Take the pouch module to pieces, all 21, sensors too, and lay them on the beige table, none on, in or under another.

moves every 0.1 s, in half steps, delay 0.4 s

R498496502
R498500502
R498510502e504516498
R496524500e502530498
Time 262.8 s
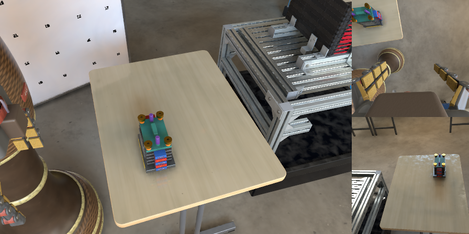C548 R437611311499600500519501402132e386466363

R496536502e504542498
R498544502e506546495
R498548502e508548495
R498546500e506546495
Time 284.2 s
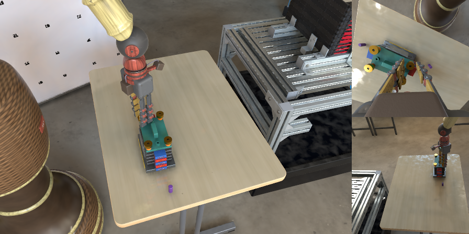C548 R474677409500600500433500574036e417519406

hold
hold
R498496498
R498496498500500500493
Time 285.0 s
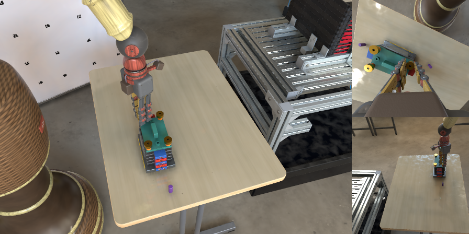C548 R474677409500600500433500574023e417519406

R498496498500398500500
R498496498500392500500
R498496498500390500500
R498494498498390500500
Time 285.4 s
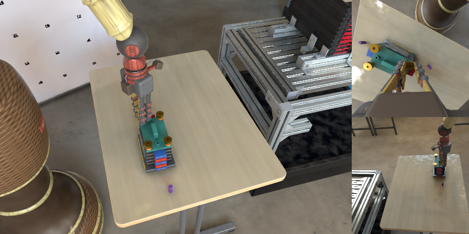C548 R474677409500600500420500559023e417519406

R498494498498392500500
R500494500500392500500
R500494500500390500500
R500494500498390500500
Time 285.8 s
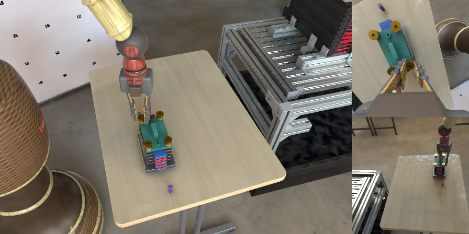C548 R474677409500600500402500482023e417519406

R500494500498392500500
R500494500500392500500
R500494500500390500500
R500494500500390500500
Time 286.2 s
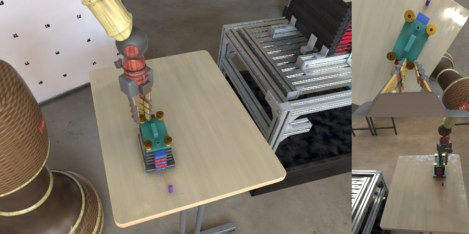C548 R474677409500600500437500422023e417519406

R498494500500392500500
R498494500498392500500
R498492500498390498500
R498492502500390498500
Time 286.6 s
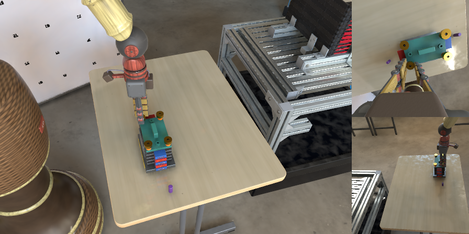C548 R474677409500600500524500403023e417519406

R498492502500392500500
R498492502500392500500
R498492500500390500500
R498492500500390500500
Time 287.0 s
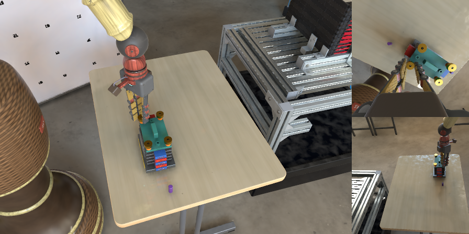C548 R474677408500600500588500452023e416519406

R498492500498392500500
R496492500498394500500
R496492500500428500500
R496492500500470500500
